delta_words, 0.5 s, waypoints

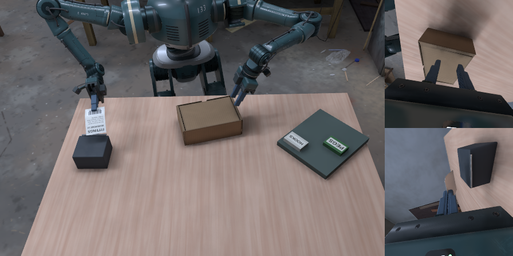R -444 962 1048, 13 14 -98, 0 99 14, 0. L 109 977 1087, -40 91 -8, 20 0 -98, 40. Base. Camera 1896, -5 72 69, 100 6 0

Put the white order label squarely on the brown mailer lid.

R right 137 up 6 away 4 ccw 35 tipleft 1 open 1 L right 0 B500500500
